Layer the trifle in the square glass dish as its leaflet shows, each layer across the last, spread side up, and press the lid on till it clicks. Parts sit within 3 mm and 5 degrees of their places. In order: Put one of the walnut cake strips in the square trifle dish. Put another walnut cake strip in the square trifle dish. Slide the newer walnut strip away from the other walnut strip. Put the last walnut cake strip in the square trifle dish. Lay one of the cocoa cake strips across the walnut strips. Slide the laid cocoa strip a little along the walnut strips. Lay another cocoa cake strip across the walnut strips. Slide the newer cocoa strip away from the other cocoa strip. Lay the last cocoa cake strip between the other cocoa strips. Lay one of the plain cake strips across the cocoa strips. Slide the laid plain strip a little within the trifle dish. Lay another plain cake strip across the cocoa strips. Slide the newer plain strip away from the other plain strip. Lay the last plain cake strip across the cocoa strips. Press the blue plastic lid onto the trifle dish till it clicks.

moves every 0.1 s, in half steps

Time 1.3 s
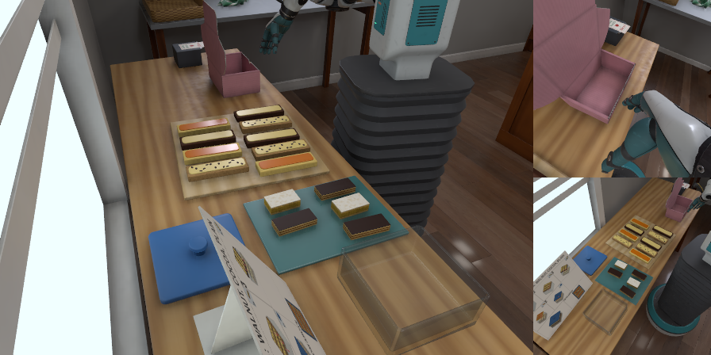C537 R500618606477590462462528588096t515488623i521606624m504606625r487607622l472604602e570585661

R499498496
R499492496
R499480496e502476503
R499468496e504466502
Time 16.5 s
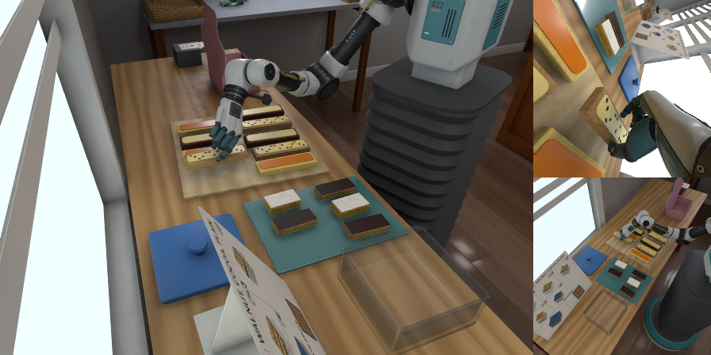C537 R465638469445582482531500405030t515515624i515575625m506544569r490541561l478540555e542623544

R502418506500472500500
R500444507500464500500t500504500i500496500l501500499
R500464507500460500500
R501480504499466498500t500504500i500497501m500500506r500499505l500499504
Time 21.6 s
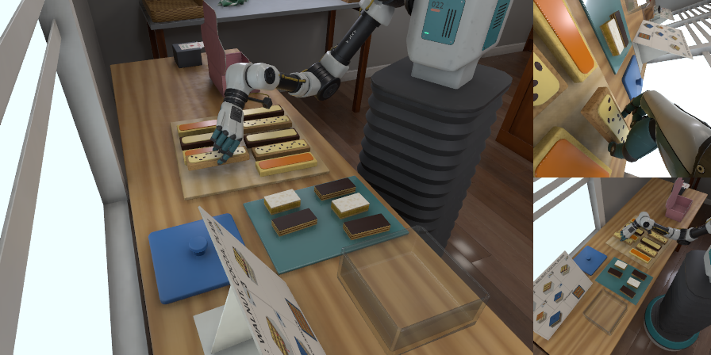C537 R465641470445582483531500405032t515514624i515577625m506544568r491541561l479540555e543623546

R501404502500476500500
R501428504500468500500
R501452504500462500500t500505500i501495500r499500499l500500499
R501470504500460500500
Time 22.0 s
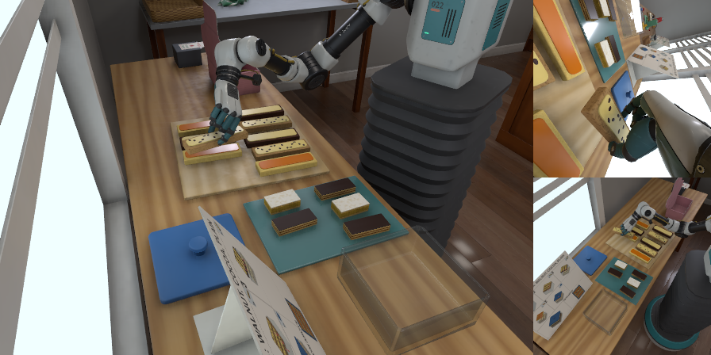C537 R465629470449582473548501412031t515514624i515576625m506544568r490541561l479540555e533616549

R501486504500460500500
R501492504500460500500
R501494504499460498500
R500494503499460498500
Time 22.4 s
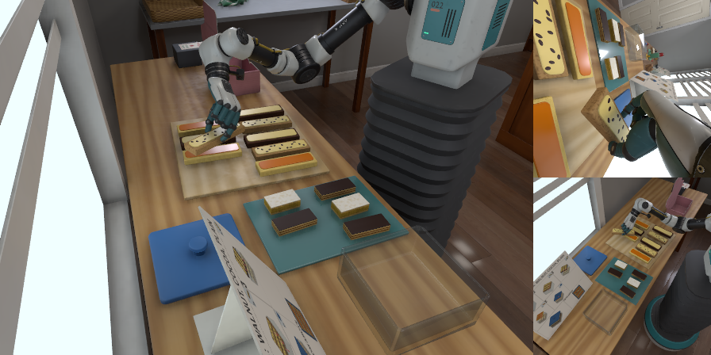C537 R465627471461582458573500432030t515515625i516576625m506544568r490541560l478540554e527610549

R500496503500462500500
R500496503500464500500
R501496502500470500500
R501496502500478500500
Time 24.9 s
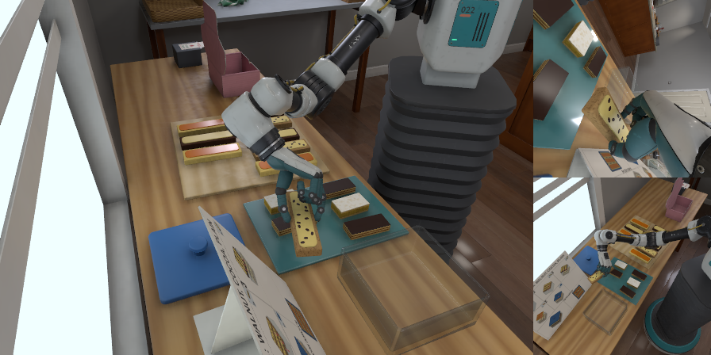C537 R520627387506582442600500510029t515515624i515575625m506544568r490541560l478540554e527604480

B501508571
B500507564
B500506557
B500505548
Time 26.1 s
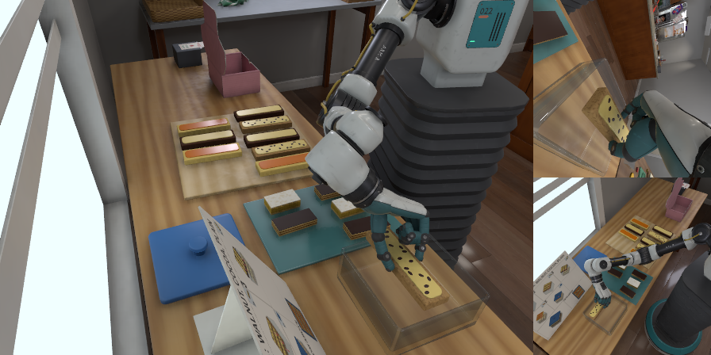C537 R558627362520582446594500535029t515515624i515575625m506544568r490541560l478540554e543604452

R501500502
R496516505
R492538509498502501500
R493564508
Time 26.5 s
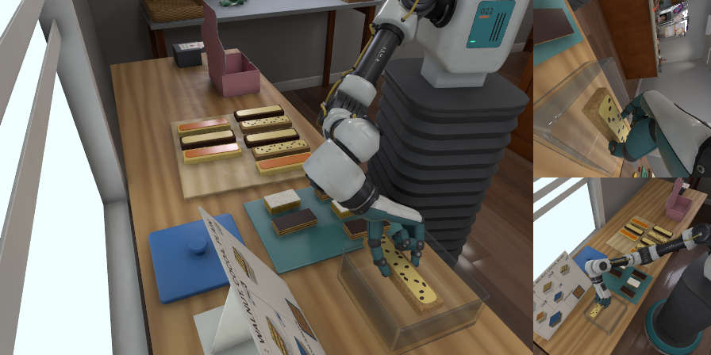C537 R556633363520581445594500534029t515515624i515575625m506544568r490541560l478540554e543605453

R499580506t499505500
R502582503
R502574503501500502500
R502554503
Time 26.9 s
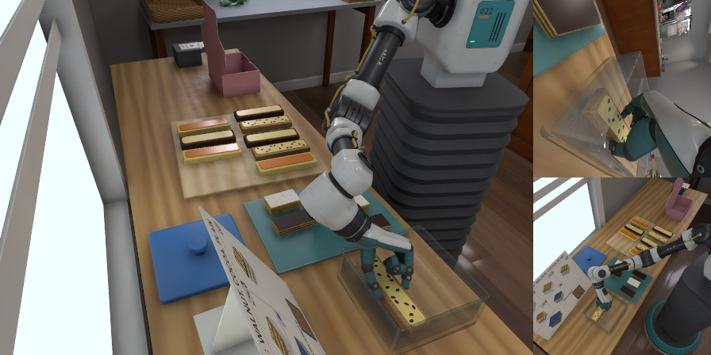C537 R556650363519582446594500534029t515516625i515575625m506544568r490541560l478540554e547609454

R502534503
R502516503
hold
hold
hold
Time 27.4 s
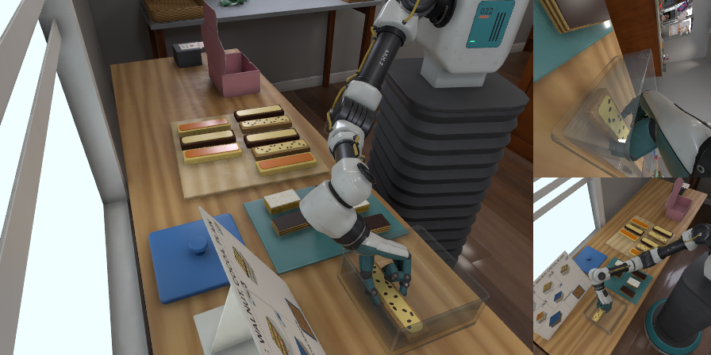C537 R556653363519582446594501534029t514516625i515575625m506544568r490541560l478540554e548610454

Rt500503500i500497500
Rt500501500i500499500
R501496502t500499500i500501500
Rt500497500i500503500
Rt500495500i500505500
Rt500494500i500508500m500500503r500500502l500500502
Rt501497500i500506500m500500504r500499504l501498503
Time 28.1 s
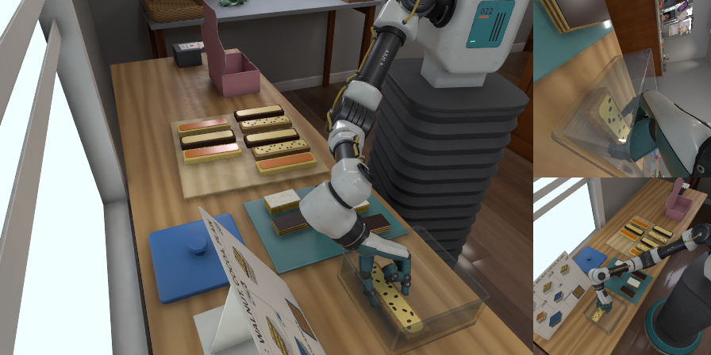C537 R556653363519582446594501534037t514511625i515581625m506544569r490541561l478540555e548610453

Ri500503500m500500505r500499505
Rr500500502l501499503
Rr500500502
Rm500500501
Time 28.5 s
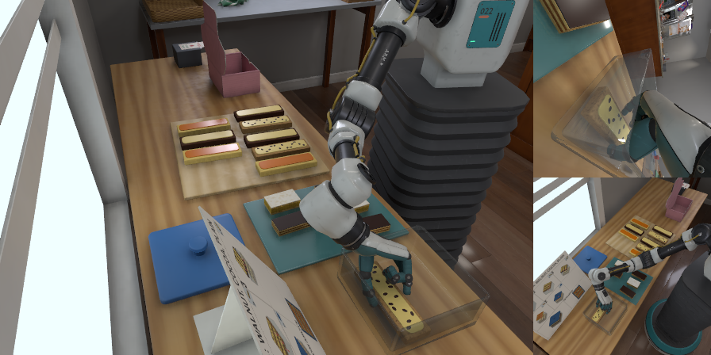C537 R556653363519582446594501534039t515510625i515584625m506544574r490540565l479539559e548610453

R504496502498500507500r500500501
R504494502495500514500
R507492502493500520500
R508488504490500527500
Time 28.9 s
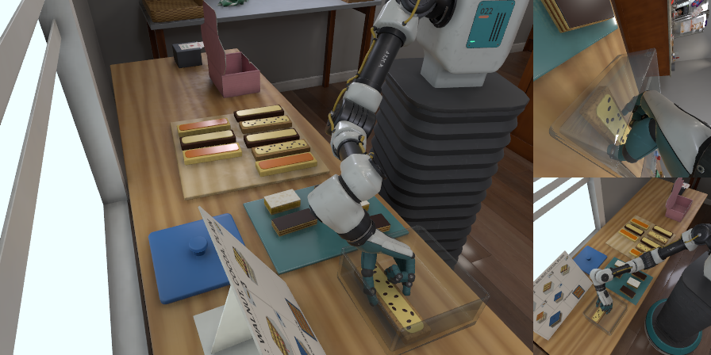C537 R556653363511581443593512534039t515510625i515584625m506544574r490540566l479539559e549612455

R508490504488500531500
R507488502488500531500
R507490502491500524500
R504492502493500518500
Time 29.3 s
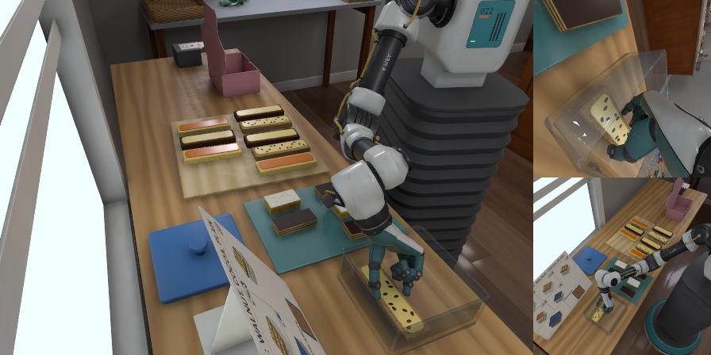C537 R557651363495577437589532532039t515510625i515584625m506544574r490540566l479539559e553616459

hold
hold
hold
R500496500t500511500i500488500
R497496500
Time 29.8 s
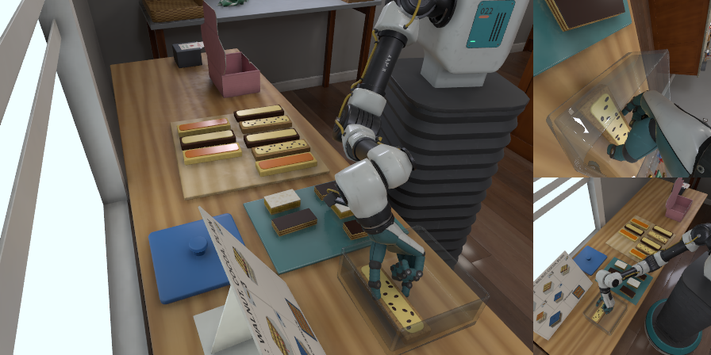C537 R556651363494577436588534532036t515512625i515581625m506544574r490540566l479539559e554617459

R494496499t500510500i501500500
R493496500t500501500i500498500
R493496500t500502499i500494499m500500498r500501498l500501498
R494496499i500492499m500500497r500500497
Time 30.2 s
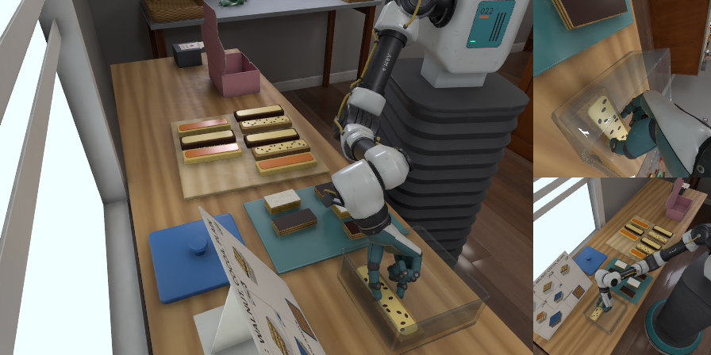C537 R555651362494577436588534532024t515520624i515575625m506544574r490540565l479539559e553616459

R493496498t501503499i501494499m500500497r500500497l500500497
R494498499t500502500i500496500m500500497r500500497l500500498
R496498501501502502500i500497500m500500497l500501498
Rt500502500i500497500r500501498
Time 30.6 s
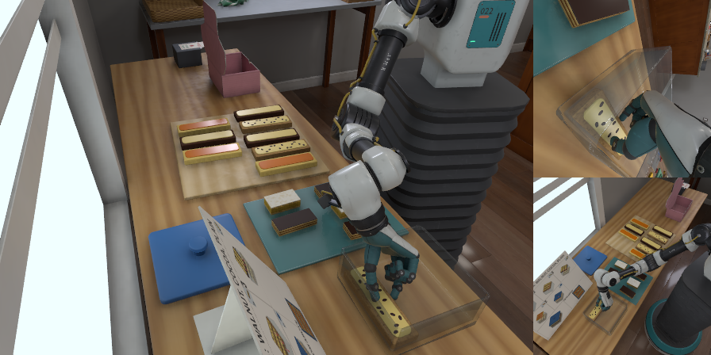C537 R553651362493577436588534532018t515523624i515569625m506543569r490540562l478540556e553616458

Rt500502500i500497500
Rt500502500i500497500
Rt500502500i500497500
Rt500499501i500503501m500500503r500500502l500499502
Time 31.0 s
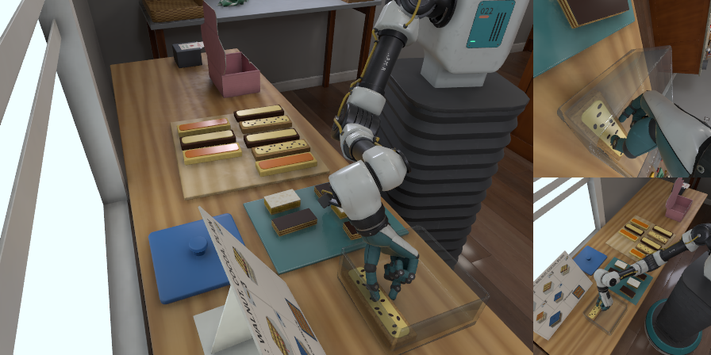C537 R553651362493577437589534531015t515525624i515566625m506543568r490541561l478540555e553616458

hold
Rl500500502
R505486504499500498500t500489500i500512500m500500502r500500502l501500502
R512468506500500497500t500483500i500518500m500500502r500500502
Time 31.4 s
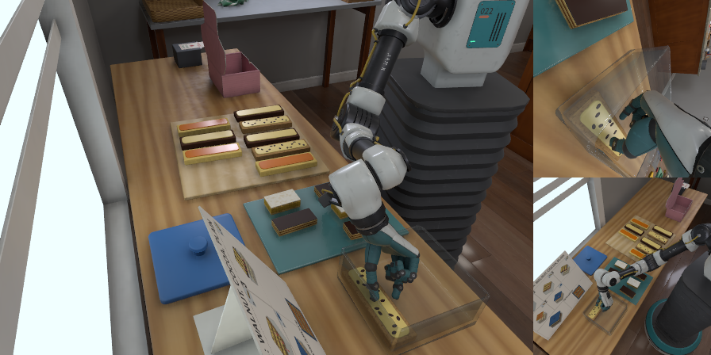C537 R554650362493577436589534531027t515518625i515576626m506543572r490541563l478540558e553616458

R516440508505500489500m500500502r500500502
R518412507508500477500m500500502r500500502l500500501
R519402506510504470500
R528412504509512468500r500499501
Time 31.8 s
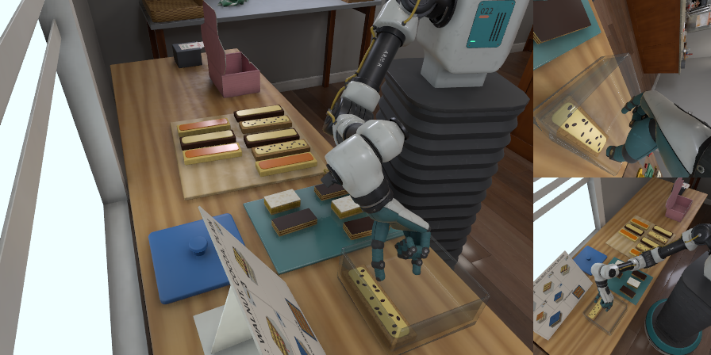C537 R558634363504581441593518531044t515507625i515588626m506543574r490541566l478540559e548611456

R539436506509520471500
R549460506505526476500
R546480506504526482500
R538490504501522487500
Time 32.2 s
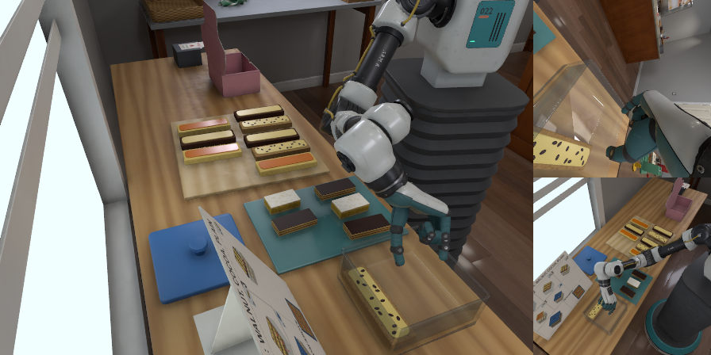C537 R566627364507582443599502515044t515506625i515588626m506543574r490540566l478540559e546612458

R522496503500514493500
hold
hold
hold
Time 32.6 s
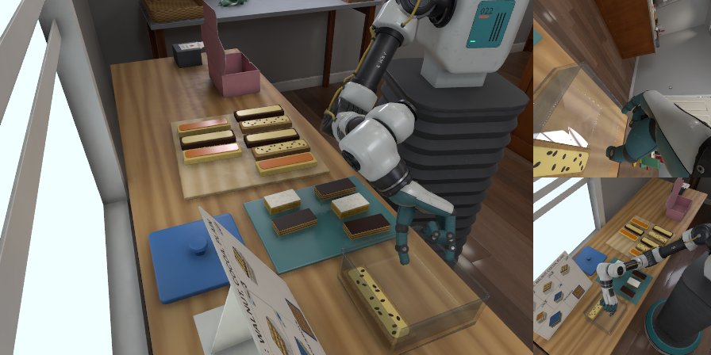C537 R568627364506582443599500510044t515506625i515588626m506543574r490540566l478540559e547613460

B500500499
R504496502 B500501494
B500502486
B500503478
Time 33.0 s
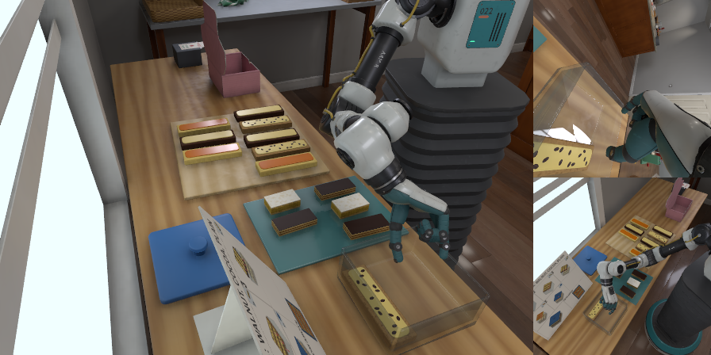C537 R565627366504582442600500508044t515506625i515588626m506543574r490540566l478540559e547614462

B501503471
B501504464
B501505457
B501506451
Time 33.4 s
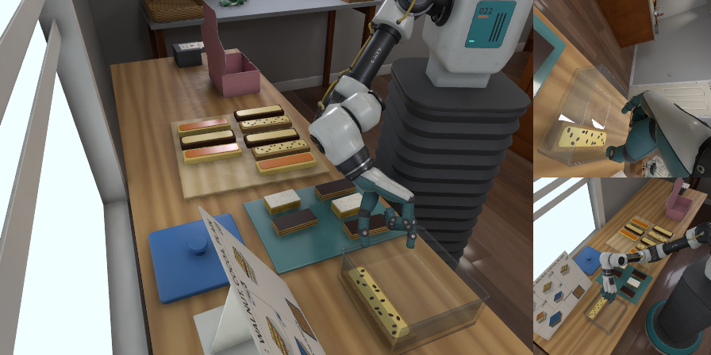C537 R553627373499582442600500498044t515506625i515588626m506543574r490540566l478540559e544614471

B501506445
B501507439
B502508434
B502508430
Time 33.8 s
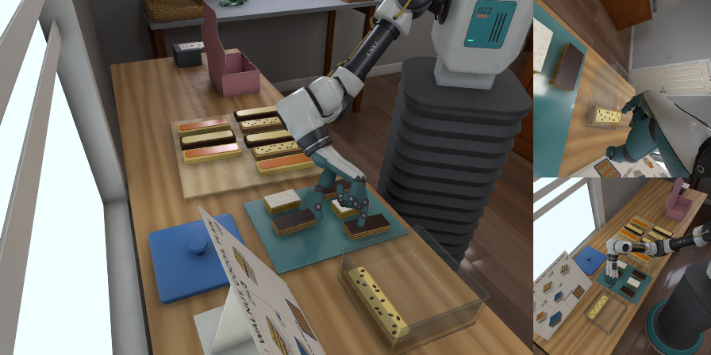C537 R531627391487582444597500478044t515506625i515588626m506543574r490540566l478540559e542614486

B502508426
B502509422
B502509418
B502509417
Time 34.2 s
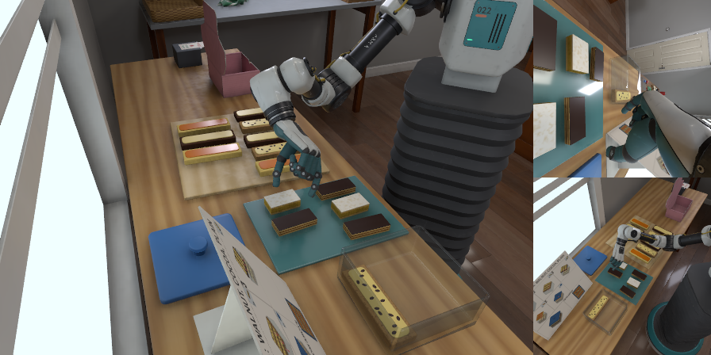C537 R511627417474582448589500455044t515506625i515588626m506543574r490540566l478540559e544613507

B502509418
B502510415
B502510416
B502510416
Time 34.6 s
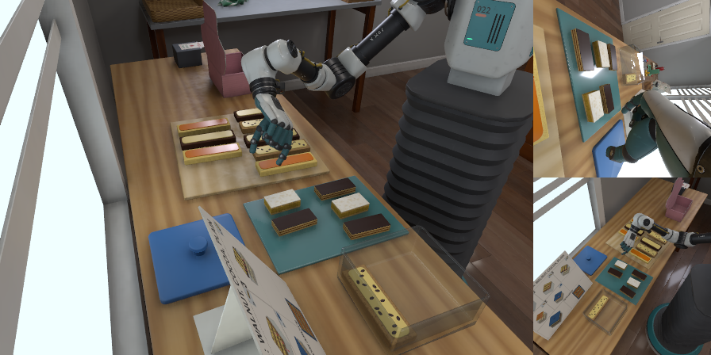C537 R497627450462582456575500434044t515506625i515588626m506543574r490540566l478540559e551613528

B502509417
B502509420
B502509422
B502509426
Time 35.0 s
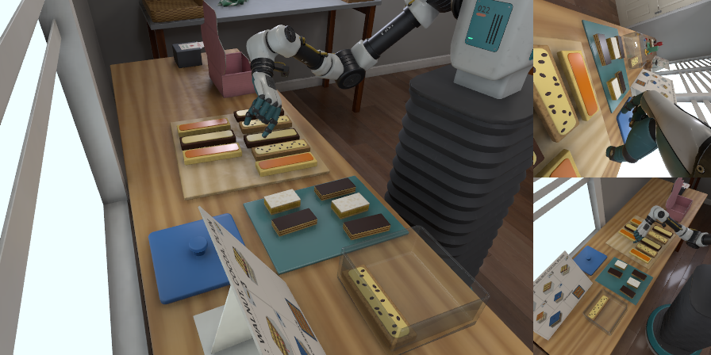C537 R491627483453582467558500418044t515506625i515588626m506543574r490540566l478540559e563613546

B501508430
B501507435
B501507439
B502507444
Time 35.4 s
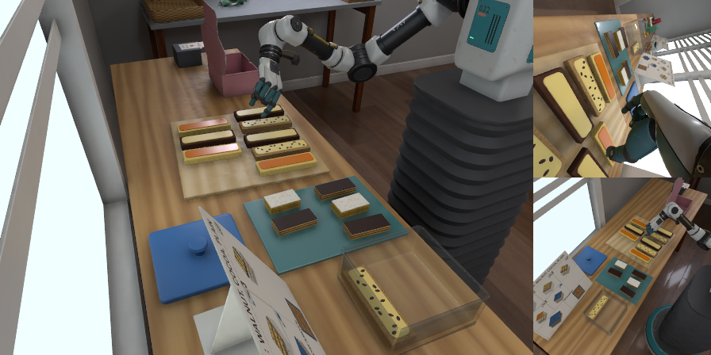C537 R492627510447582476541500409044t515506625i515588626m506543574r490540566l478540559e576613558

B501506451
B501505456
B501504464
B501503471
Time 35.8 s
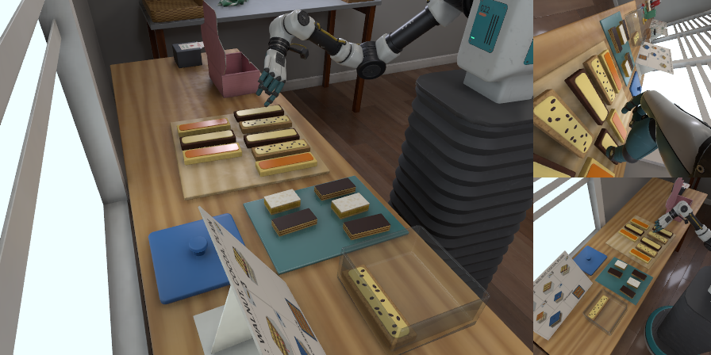C537 R496627526445582483529500404044t515506625i515588626m506543574r490540566l478540559e585613565

B500502478
B500502486
B500501493
hold
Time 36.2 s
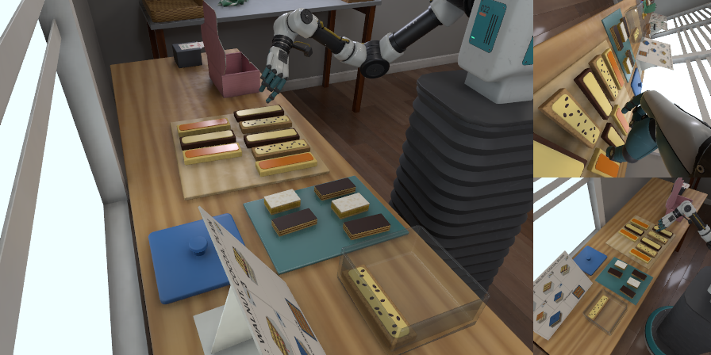C537 R498627531444582485526500403044t515506625i515588626m506543574r490540566l478540559e589613567

hold
R503518500
R504542502
R506570501500500497500
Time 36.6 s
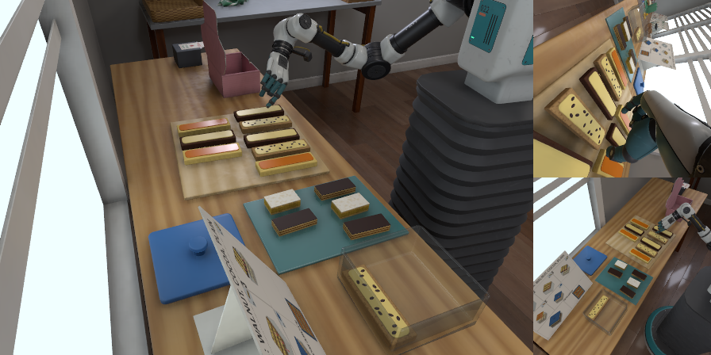C537 R498633532444582485526500403044t515506625i515588626m506543574r490540566l478540559e590615567

R504582502
R503574500
R503554500
R504528499
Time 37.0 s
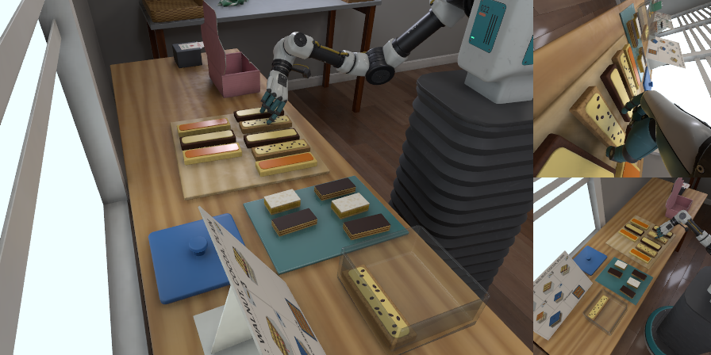C537 R498648532445582485526500403044t515506625i515588626m506543574r490540566l478540559e593618564

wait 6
R502496499
hold
hold
R503510500t500503500i500497500
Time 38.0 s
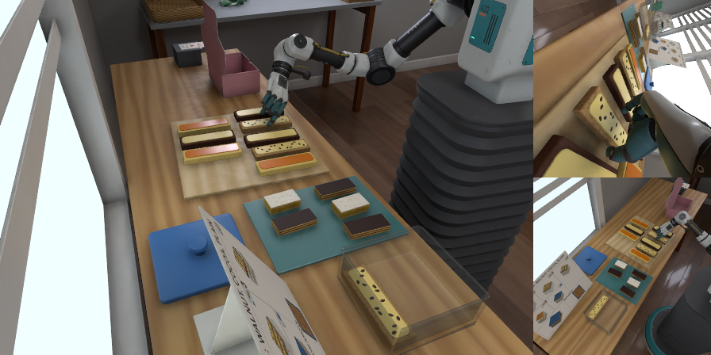C537 R498648532445582485526500403044t515507625i515588626m506543574r490540566l478540559e593618564

R503520500
R502520499
R502510499t500503500i500497500
hold
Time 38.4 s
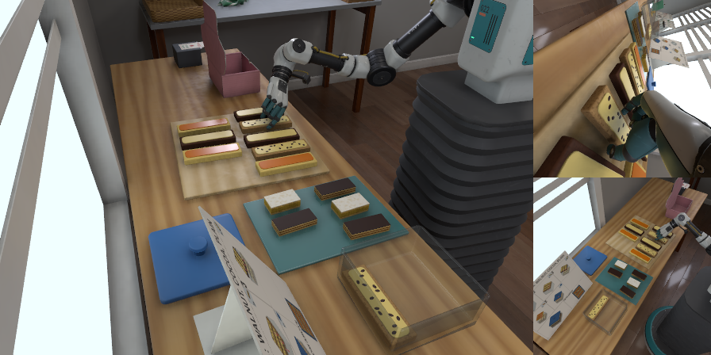C537 R498652532445582485526500403039t515510625i515584626m506543574r490540566l478540559e594619563

Ri500496500
Rt500503500i500497500
Ri500496500
Rt500503500i500502500
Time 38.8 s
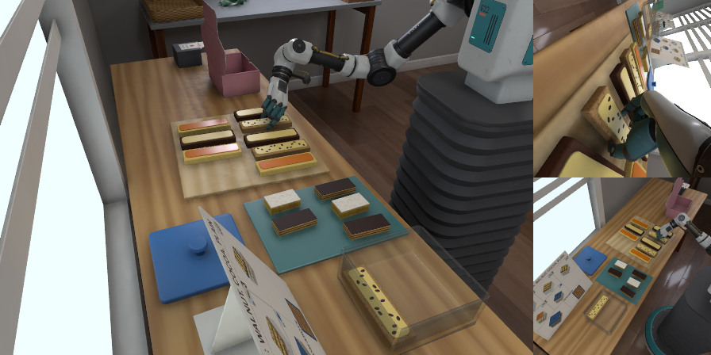C537 R498652532445582485526500403034t515513625i515581626m506543574r490540566l478540559e594619563

Rt500503500
Rt500504500
R503494498t500501500i500498500
R503474498t500503499i500495499m500500498r500500498l501500499
R503450498500498500500m500500497r500500497l501500498
